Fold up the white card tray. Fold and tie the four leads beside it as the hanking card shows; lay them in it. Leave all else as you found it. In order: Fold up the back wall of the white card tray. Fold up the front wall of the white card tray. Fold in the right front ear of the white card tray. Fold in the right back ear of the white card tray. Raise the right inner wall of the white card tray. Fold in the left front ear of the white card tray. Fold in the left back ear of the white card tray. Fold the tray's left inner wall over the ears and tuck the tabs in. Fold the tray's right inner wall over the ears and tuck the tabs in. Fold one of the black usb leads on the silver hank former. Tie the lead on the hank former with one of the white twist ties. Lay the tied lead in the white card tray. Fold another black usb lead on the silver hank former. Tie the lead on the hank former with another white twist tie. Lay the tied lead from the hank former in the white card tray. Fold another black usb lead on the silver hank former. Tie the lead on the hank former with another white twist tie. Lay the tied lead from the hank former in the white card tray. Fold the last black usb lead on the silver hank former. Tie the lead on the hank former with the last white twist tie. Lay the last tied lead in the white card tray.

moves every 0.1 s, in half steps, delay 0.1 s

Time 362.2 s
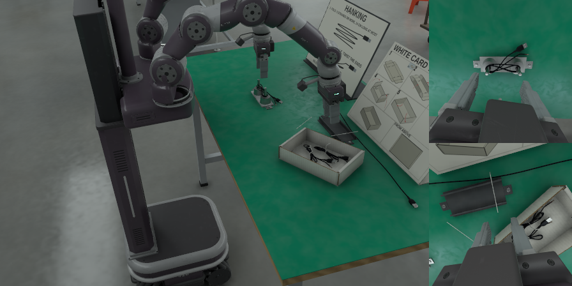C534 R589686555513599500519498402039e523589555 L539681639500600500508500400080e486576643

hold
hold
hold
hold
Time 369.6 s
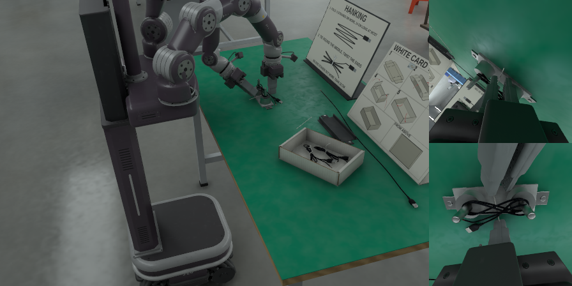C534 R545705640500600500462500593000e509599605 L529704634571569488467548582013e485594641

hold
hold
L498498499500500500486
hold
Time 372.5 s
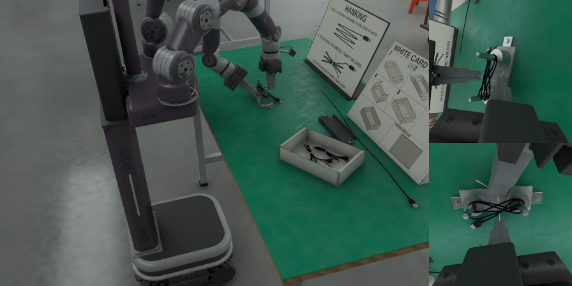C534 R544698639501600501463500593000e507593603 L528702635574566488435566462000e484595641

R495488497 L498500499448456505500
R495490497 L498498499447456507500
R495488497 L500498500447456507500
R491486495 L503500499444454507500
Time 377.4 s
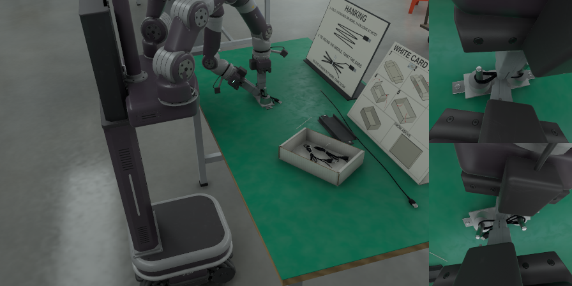C534 R534696635500600500478500598000e502587601 L530702635578562487488494401000e486597642

hold
hold
hold
hold
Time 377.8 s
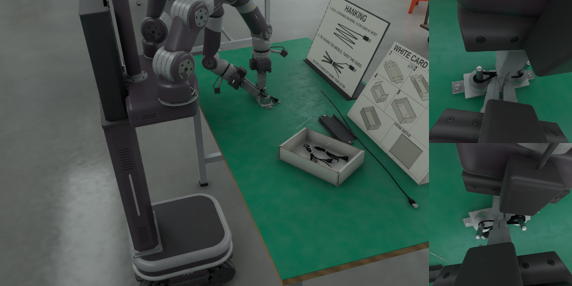C534 R534696635500600500478500598000e502587601 L530702635578562487488494401012e486597642

L494494499
L484488501
R498498499500524500500 L478482504
R498498499500570500500 L474480507502502501503
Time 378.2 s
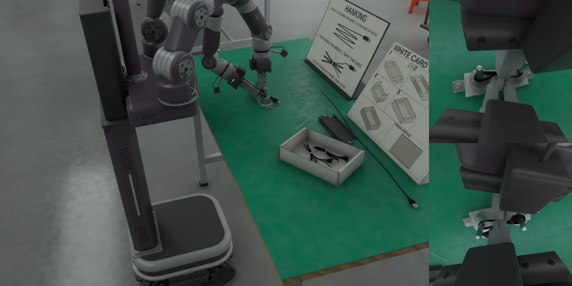C534 R534696635500600500479500598000e502587601 L529701635578562487488494401012e484596643

R500498500500602500500 L478482509504510502518
R501496498500614500500 L482484513505522503500
R501496498498616499500 L482484518506528505515
R500496500498616499500 L481482519506530505500
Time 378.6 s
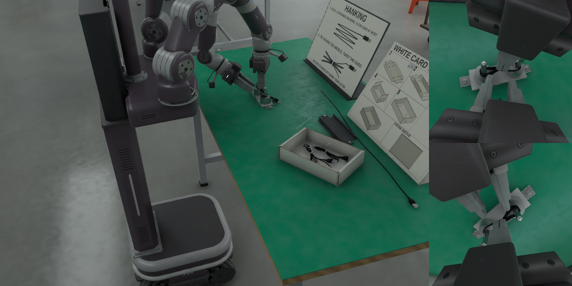C534 R535695635500600500558500582000e502587601 L524697638574564479475497403045e482591650

R500498500500614500500 L481484519508532506515
R498498499500614500500 L483484520509532505500
R498498499500616500500 L486486515507524504500
R498496499500616500500 L492492507503512504500
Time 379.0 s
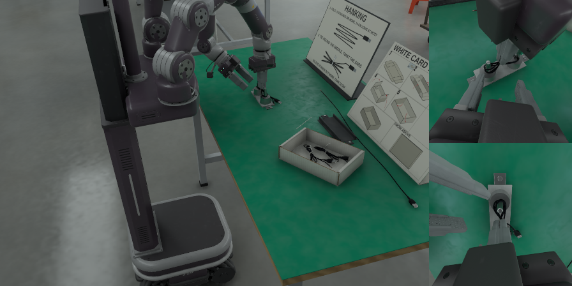C534 R535695636500600500599500512000e502587601 L520694642566568468456500410060e478585660

R499496497500616500500
R499498497500616500500
R501500498500616500500
R498498499500614500500
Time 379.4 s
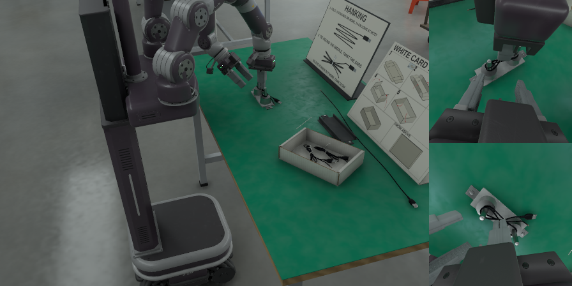C534 R535695635500600500582500443000e502587601 L520694643565568467454500411060e478585661

R498498499500614500500
R498498499500616500500
R498498499500616500500
R499498497500616500500
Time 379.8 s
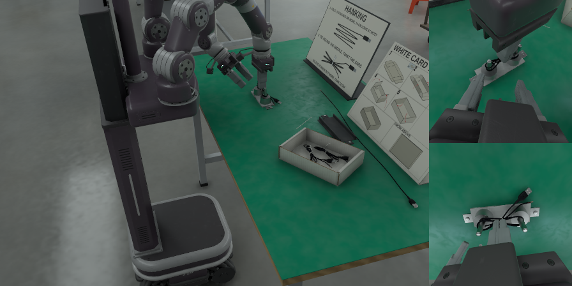C534 R535695636500600500513500401000e502587601 L520694643565568467454500411060e478585661

R499498497500614500500
R498498499500616500500
R498498499500616500500
R498498499500616500500
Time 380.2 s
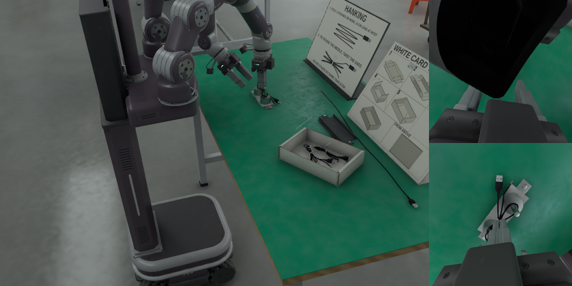C534 R535695636500600500435500424000e502587601 L520694643565568467454500411060e478585661

R499498497500614500500
R499500497500614500500
R499500497500616500500
R498498499498616499500
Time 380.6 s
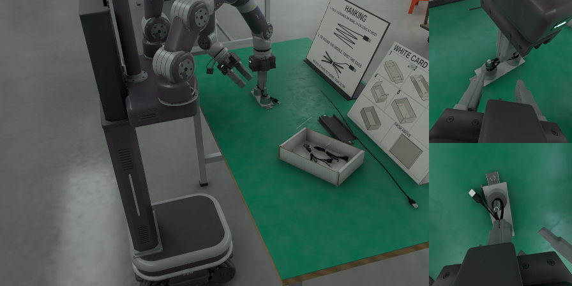C534 R535695635500600500400500497000e502587601 L520694643565568467454500411060e478585661

R498498499498590499520
R498498499500546500500
hold
hold
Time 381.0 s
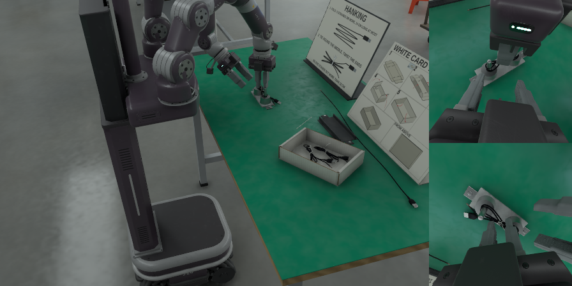C534 R535695636500600500412500547020e502587601 L520694643565568467454500411060e478585661

R499486497501498498510
R498466499
R498462499500500500500
R498476499
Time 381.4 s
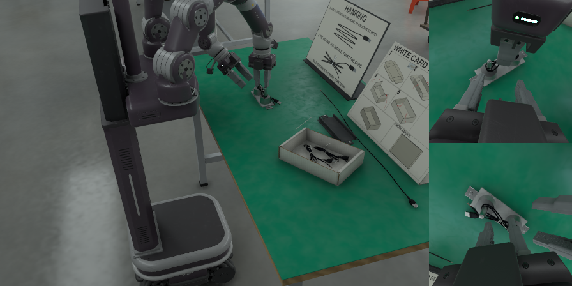C534 R535691636500600501411500546030e501584599 L520694643565568467454500411060e478585661

hold
hold
hold
R499498497500452500506
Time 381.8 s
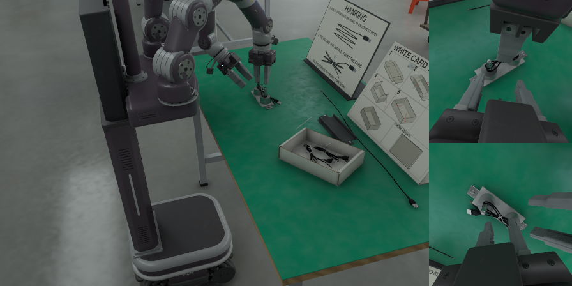C534 R535690636500600500412500547030e500584599 L520694643565568467454500411060e478585661

R499498497500402500500
R498498499500380500500
R498498499500378500500
R498500499502378501500
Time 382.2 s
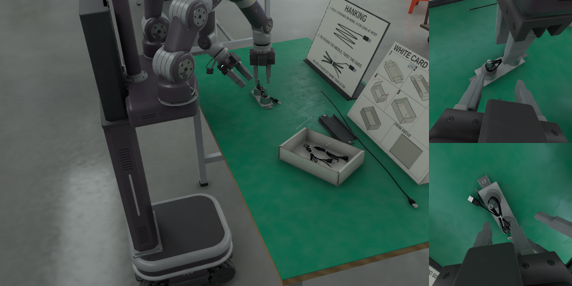C534 R535689636500600499402500482036e500584599 L520694643565568467454500411060e478585661

R498500499502378501500
R499498497502380501500
R499498497501380498500
R498498499501378498500
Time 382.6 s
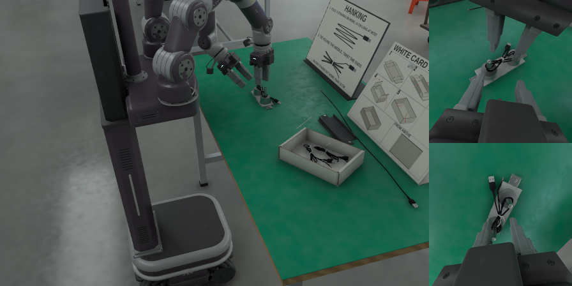C534 R535689635500600500451500413036e500584599 L520694643565568467454500411060e478585661

R498498499500378500500
R500498500500378500500
R498498499500378500500
R498498499502378501500
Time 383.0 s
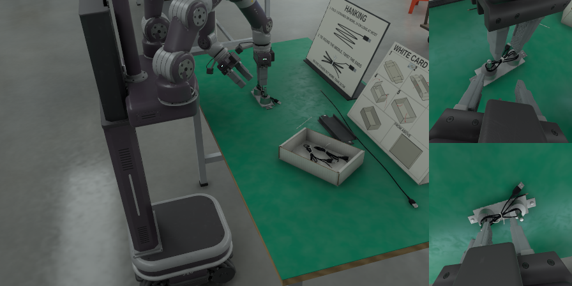C534 R535690636500600500536500407036e500584599 L520694643565568467454500411060e478585661

R498498499502380501500
R498498499500380500500
R498498499500378500500
R498498499500378500500
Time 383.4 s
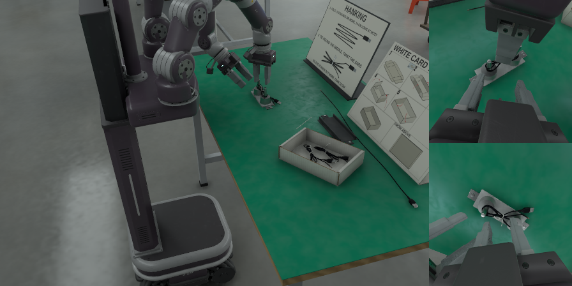C534 R535689636500600500595500468036e500584599 L520694642565568467454500411060e478585661

R499498497501378498500
R499500497501378498500
R498498499500378500500
R498498499500380500500
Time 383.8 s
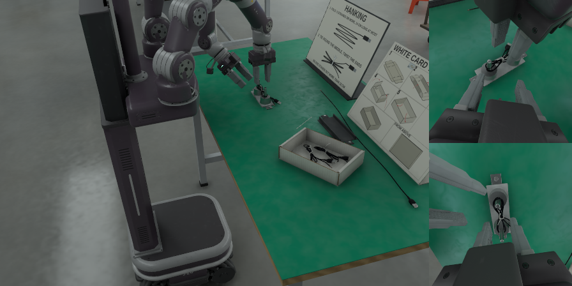C534 R535690636500600500585500552036e500584599 L520694642565568467454500411060e478585661

R498498499502380501500
R498500499502378501500
R499498497501378498500
R499498497501378498500
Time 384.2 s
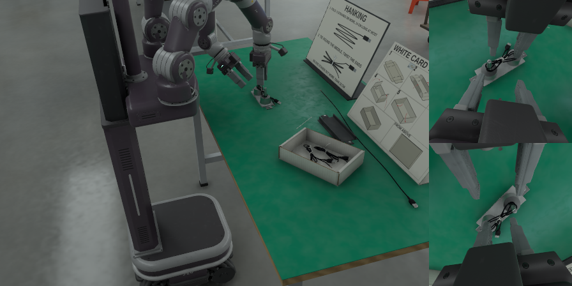C534 R535690636500600500514500599036e500584599 L520694643565568467454500411060e478585661

R498500499500386500500
R498512499500428500500
R498524499502472501500
R499532497
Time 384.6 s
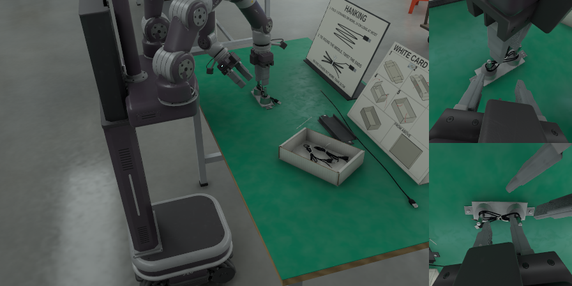C534 R535691636500600499451501587036e501586600 L520694643565568467454500411060e478585661

R499530497500500500482
R499518497
R499506497501502498468
R500498496
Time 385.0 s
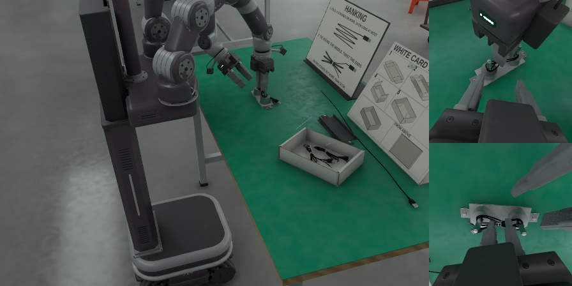C534 R535697636500600500451500587004e502588601 L520694643565568467454500411060e478585661

hold
R500498496
hold
hold
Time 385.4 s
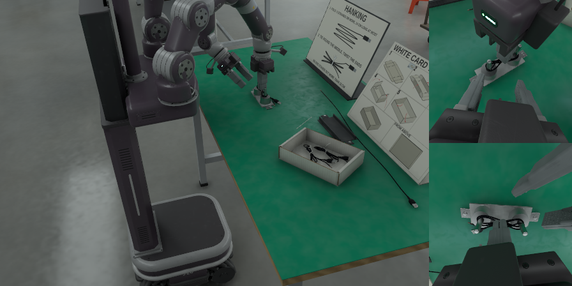C534 R535697635500600500451500587000e503588601 L520694643565568467454500411060e478585661

hold
R498498499500548500500
R498496499500596500500
R498496499500620500500
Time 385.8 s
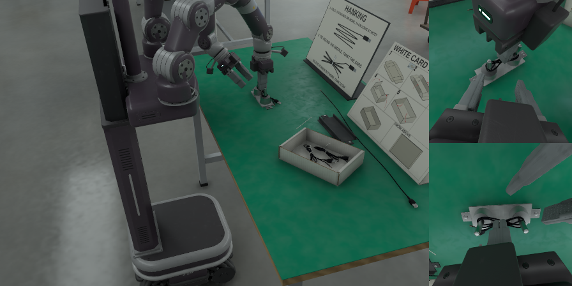C534 R535696635500600500482500598000e502588601 L520694643565568467454500411060e478585661

R499496497500622500500
R499496497499622502500
R498496499499622502500
R498496499498622499500
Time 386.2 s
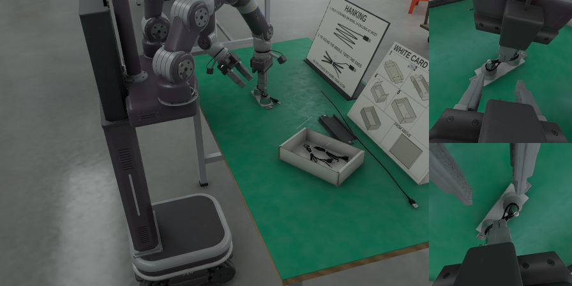C534 R535696635500600500573500569000e503588601 L520694642565568467454500411060e478585661

R498496499498620499500
R498498499500620500500
R498498499500622500500
R499498497500622500500
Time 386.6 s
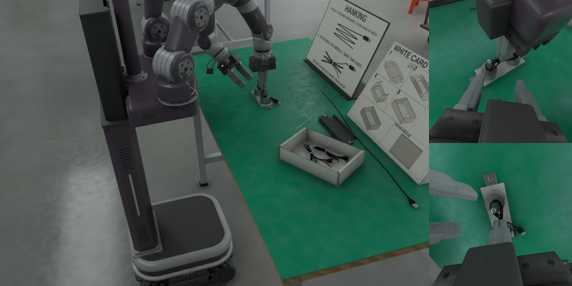C534 R535696635500600500600500499000e502587601 L520694643565568467454500411060e478585661

R499498497500622500500
R499498497500622500500
R498498499500622500500
R498498499500620500500
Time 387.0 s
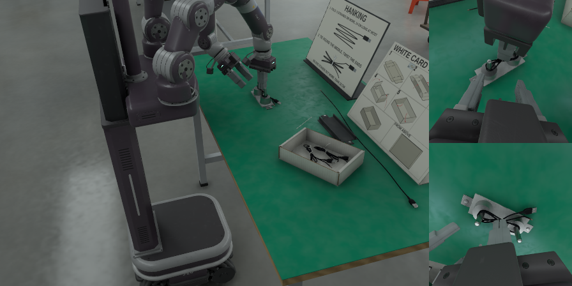C534 R535695635500600500563500422000e502587601 L520694643565568467454500411060e478585661

R498498499500622500500
R498498499499622502500
R499498497500622500500
R499500497500622500500
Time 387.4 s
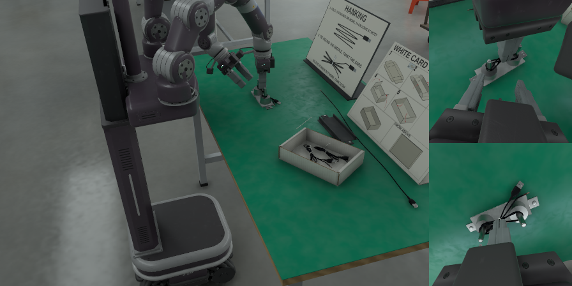C534 R535695635500600500481500402000e502587601 L520694643565568467454500411060e478585661

R498498499500622500500
R498498499500620500500
R498498499500620500500
R499498497500622500500
